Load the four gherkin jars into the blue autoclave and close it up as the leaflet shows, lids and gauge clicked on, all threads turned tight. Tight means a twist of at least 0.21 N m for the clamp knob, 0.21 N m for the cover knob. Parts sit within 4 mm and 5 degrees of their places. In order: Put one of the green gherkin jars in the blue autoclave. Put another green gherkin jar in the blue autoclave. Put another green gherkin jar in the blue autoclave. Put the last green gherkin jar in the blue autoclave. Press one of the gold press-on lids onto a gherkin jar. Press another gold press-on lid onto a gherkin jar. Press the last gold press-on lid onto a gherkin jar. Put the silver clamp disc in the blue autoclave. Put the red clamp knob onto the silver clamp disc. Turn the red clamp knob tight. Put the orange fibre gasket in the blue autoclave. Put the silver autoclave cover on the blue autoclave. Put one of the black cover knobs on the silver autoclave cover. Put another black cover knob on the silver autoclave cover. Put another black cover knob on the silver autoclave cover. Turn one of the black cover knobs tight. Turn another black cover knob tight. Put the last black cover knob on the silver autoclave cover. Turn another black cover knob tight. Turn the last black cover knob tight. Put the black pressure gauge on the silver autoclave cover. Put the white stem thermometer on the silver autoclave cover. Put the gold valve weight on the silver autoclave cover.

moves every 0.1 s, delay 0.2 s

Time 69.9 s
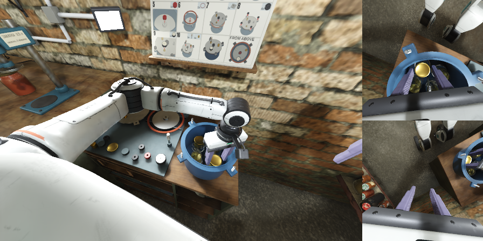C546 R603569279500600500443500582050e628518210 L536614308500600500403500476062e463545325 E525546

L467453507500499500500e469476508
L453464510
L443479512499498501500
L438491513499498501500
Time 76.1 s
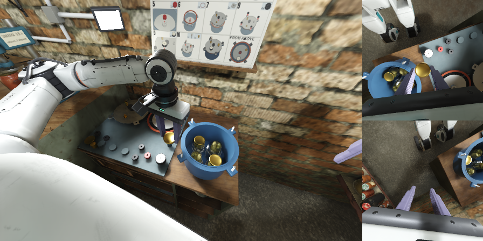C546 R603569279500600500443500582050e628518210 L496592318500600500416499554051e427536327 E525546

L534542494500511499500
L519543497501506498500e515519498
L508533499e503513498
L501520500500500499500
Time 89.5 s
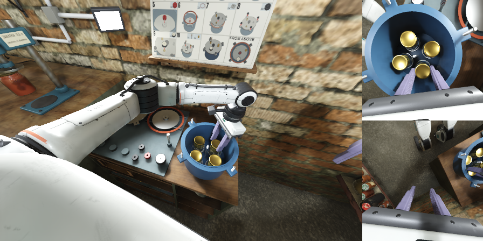C546 R603570279500600500443500582050e628518210 L540617327488599497475500597050e474546322 E525546

hold
L500497500
L500485501
L498471502500500499494
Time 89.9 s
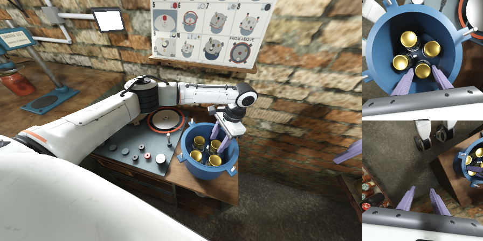C546 R603570279500600500443500582050e628518210 L540617327488599497475500597062e474545321 E525546

L492457507501498499500e489478507
L484449514501495498500e480471510
L472456524501492497500
L460470534501489496500
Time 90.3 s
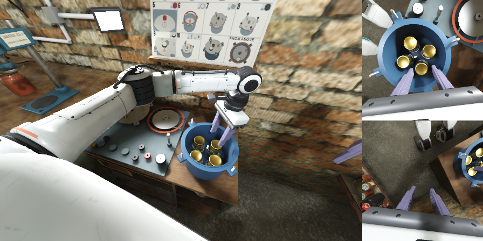C546 R603569279500600500443500582050e628518210 L537599330490599498472500596056e469536325 E525546

L454484540501487495500
L452493542502486494500
L452500542503486495500
L452504542503486495500e451503498
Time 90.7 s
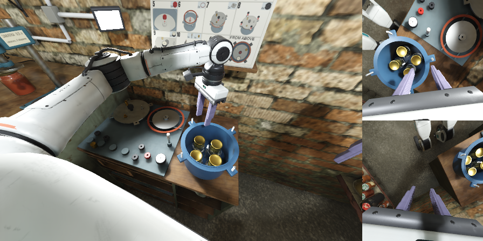C546 R603569279500600500443500582050e628518210 L518590346499600499455500589056e447533329 E525546

L452509542503486495500e454504495
L452513542504486495500e458506493
L453517542504486496500e465509492
L454522540504487497500e468509490
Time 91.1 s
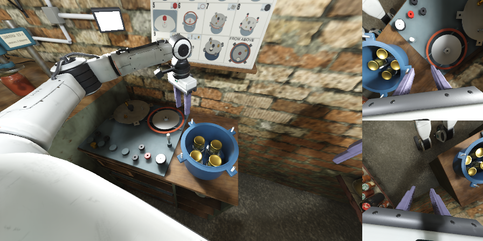C546 R603570279500600500443500582050e628518210 L500593362506600503439501579056e431535328 E525546

L459531536504488497500
L465542531504490497500
L476549522503493498500
L486548513502496499500
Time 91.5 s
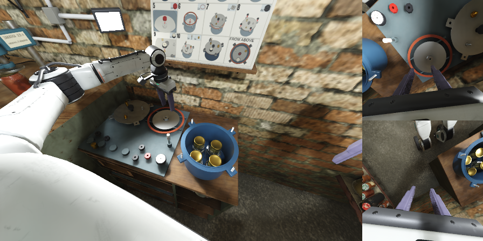C546 R603570279500600500443500582050e628518210 L479608380510599511424501565056e416542323 E525546

L494537505
L499524501
L501513500501500500500
L501507500
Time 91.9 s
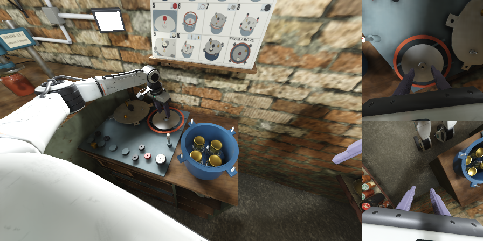C546 R603570279500600500443500582050e628518210 L475624384511599513422501562056e416549322 E525546

hold
hold
hold
hold
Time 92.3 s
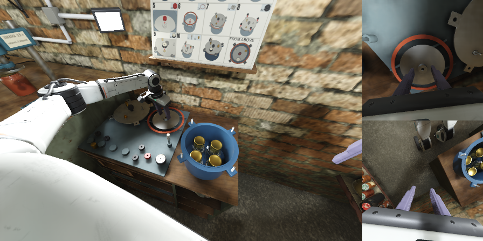C546 R603570279500600500443500582050e628518210 L475626384511598514422500562056e416549322 E525546

L502507502
L503514504
L502514503
L501507501
L500503499e500498501
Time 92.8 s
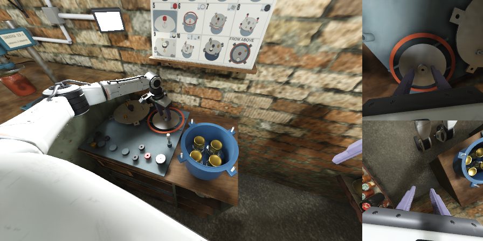C546 R603570279500600500443500582050e628518210 L476630385511599513422500562056e418551322 E525546

hold
hold
hold
hold
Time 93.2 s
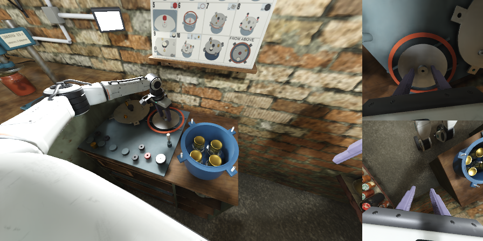C546 R603570279500600500443500582050e628518210 L476631385511598513422500562056e418550322 E525546

L500500500500500500464
hold
hold
hold
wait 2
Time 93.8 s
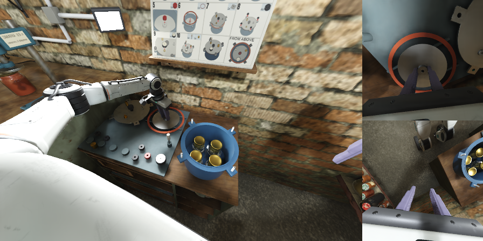C546 R603570279500600500443500582050e628518210 L476631385511598514422500562033e418550322 E525546

L500492500
L500477500
L503456500
L506439495500502499500
L512435487500506499500
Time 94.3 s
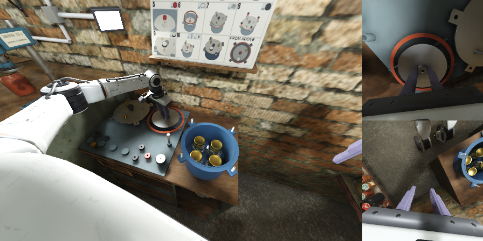C546 R603570279500600500443500582050e628518210 L477622384511599513422500562033e417547322 E525546

L520440477501510500500e496477501
L527449466501513500500e500481502
L534457459500516500500e505484503
L538465454499519500500e509487504
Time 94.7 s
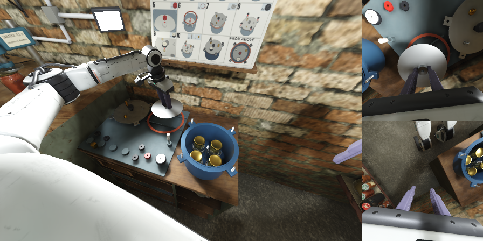C546 R603570279500600500443500582050e628518210 L483600377512598513429500570033e415540323 E525546

L540471452500520500500e516490506
L542475450500520499500e519492507
L543479449500521499500e524494507
L543485448499521499500e529495507
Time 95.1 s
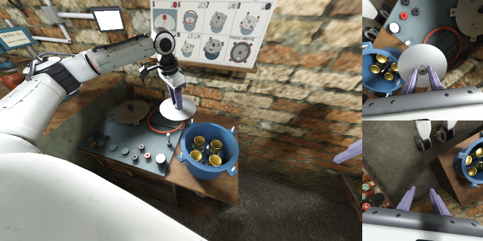C546 R603569279500600500443500582050e628518210 L499586357515599509451499587033e419534325 E525546

L543490447499521500500e532496507
Re500497498 L542499450500521500500e534498505
L539513452500520499500e533505504
L531529461500516499500e525513502
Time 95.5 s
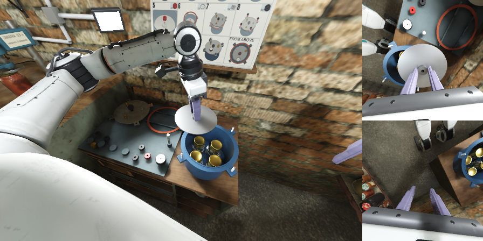C546 R603570279500600500443500582050e628518210 L520582332517599503485499599033e435533328 E525546

L519542476500509499500
L508543489499504500500
L502531497
L500518500
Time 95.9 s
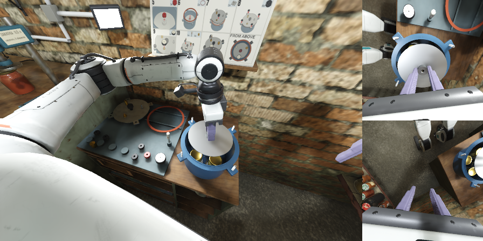C546 R603568279500600500443500582050e628517210 L529596321517598500501500600033e443538328 E525546

L500509501
L500503501
hold
hold
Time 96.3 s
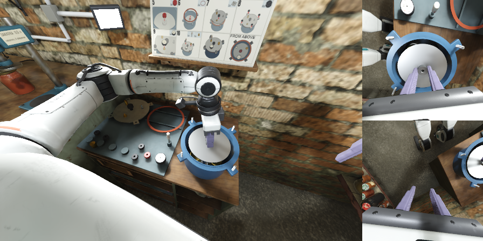C546 R603568279500600500443500582050e628517210 L529602321517598500501500600033e443541328 E525546

hold
hold
L499498499
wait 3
L500498499
L500499498501501499500
L499501498
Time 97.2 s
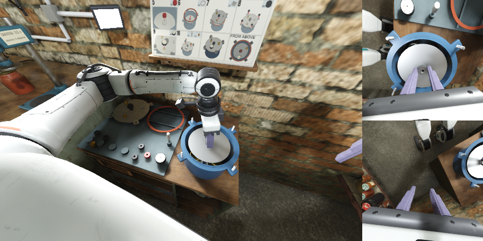C546 R603568279500600500443500582050e628517210 L529602320517598500501500600033e443541328 E525546

L499503499
L500503500
L500503500
L500503500
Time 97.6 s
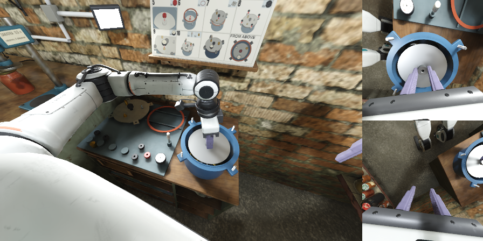C546 R603568279500600500443500582050e628517210 L529603320518598500502499600033e442542328 E525546

L500504500
L500504500
L500504499
L500503499
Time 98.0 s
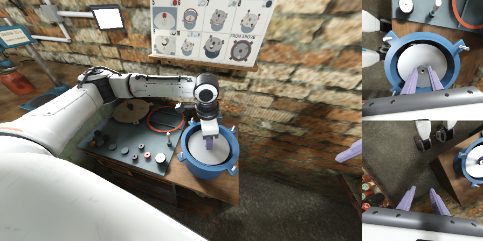C546 R603568279500600500443500582050e628517210 L529606320518598500502499600033e442543328 E525546

L500503500
L500504500
L499504500
L499503500
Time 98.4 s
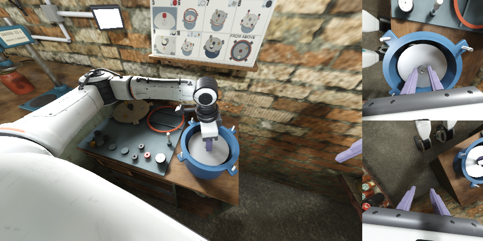C546 R603568279500600500443500582050e628517210 L529608320518598500502499600033e442544328 E525546

L500503500
L500504500
L500504499
hold
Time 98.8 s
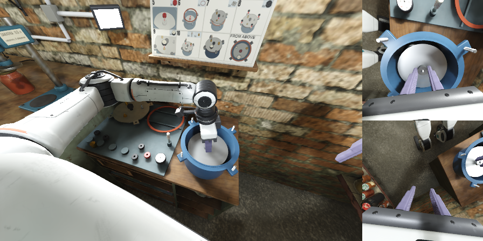C546 R603568279500600500443500582050e628517210 L529611320518598500502499600033e442546328 E525546

hold
L500498500
hold
L500500500500500500513
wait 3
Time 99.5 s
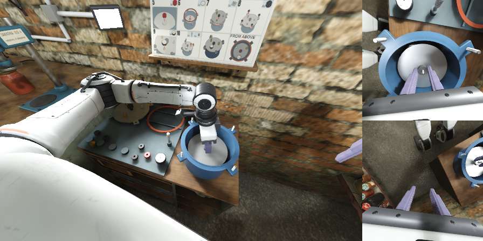C546 R603568279500600500443500582050e628517210 L529612320518598500502500600033e442546328 E525546

hold
hold
L499499500
L498486500
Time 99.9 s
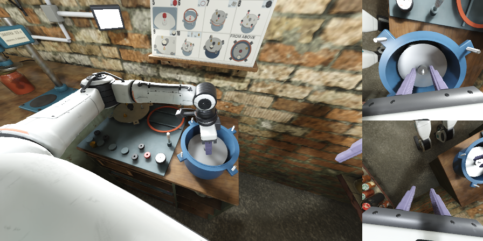C546 R603568279500600500443500582050e628517210 L529612320518598500502500600046e442546328 E525546

L495472500
L478466500500497502500
L459468501499493503500
L443477501499491504500e454483495
